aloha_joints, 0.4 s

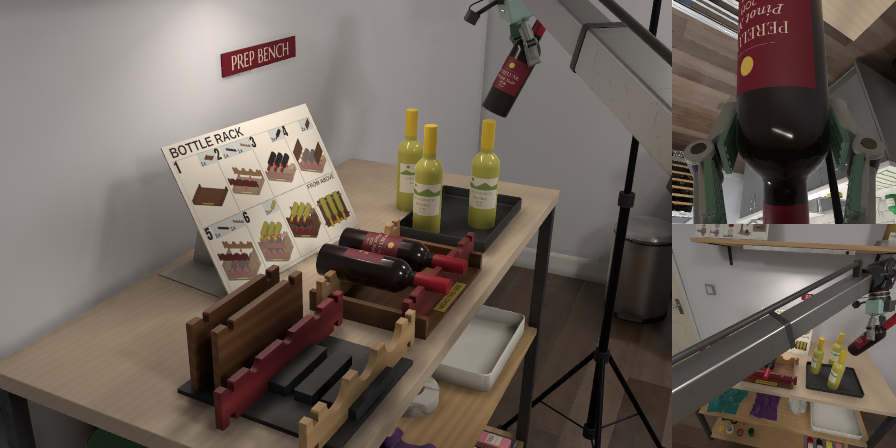R joints 49 109 285 285 -21 -110 89, 633 -776 373, -27 -20 -94, 57 -82 0, 59. Torso joints 612. Camera 244 817 642, 43 -82 -38, -88 -47 0
[0.848, 1.903, 0.285, 0.285, -0.362, -1.916, 1.561, 0.61, 0.612]

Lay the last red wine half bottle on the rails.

[0.858, 1.936, 0.246, 0.246, -0.044, -1.942, 1.790, 0.51, 0.612]
